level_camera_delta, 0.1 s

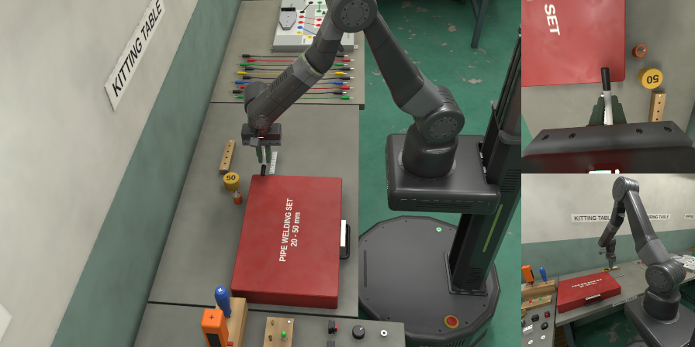R -87 1086 1102, -1 100 -1, -100 -1 10, 12. Base. Camera 1191, -7 72 69, 100 9 0

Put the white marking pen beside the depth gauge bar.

R543506531500502499495 B500500500
